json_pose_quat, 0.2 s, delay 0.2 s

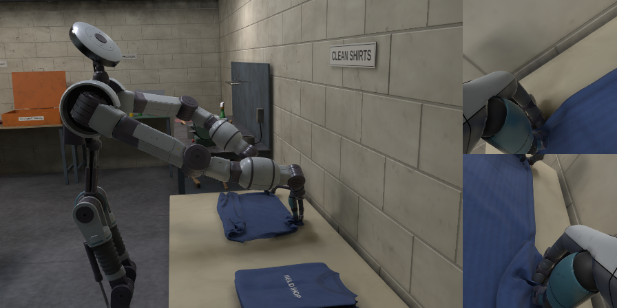R 887 -171 20, 3 -12 -99, 42 90 -9, 0, tips 22 49 151, 30 69 152, 6 70 153. L 849 259 19, -3 0 -100, -100 -1 3, 0, tips 22 -50 151, 30 -68 154, 6 -66 153. Base. Camera 344 -2078 774, 12 97 -22, 99 -13 -3
{"right": {"position": [0.887, -0.171, 0.020], "rotation": [0.028, 0.215, 0.975, -0.054], "gripper": 0.000, "thumb": [0.022, 0.049, 0.151], "index": [0.030, 0.069, 0.152], "middle": [0.006, 0.070, 0.153]}, "left": {"position": [0.849, 0.259, 0.019], "rotation": [0.010, 0.709, -0.705, -0.008], "gripper": 0.000, "thumb": [0.022, -0.050, 0.151], "index": [0.030, -0.068, 0.154], "middle": [0.006, -0.066, 0.153]}, "base": [0.000, 0.000, 0.000]}

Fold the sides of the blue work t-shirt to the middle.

{"right": {"position": [0.888, -0.172, 0.018], "rotation": [0.028, 0.215, 0.975, -0.056], "thumb": [0.025, 0.076, 0.139], "index": [0.029, 0.051, 0.146], "middle": [0.007, 0.060, 0.149]}, "left": {"position": [0.849, 0.258, 0.017], "rotation": [0.011, 0.709, -0.705, -0.010], "thumb": [0.025, -0.076, 0.139], "index": [0.029, -0.049, 0.145], "middle": [0.007, -0.057, 0.149]}}
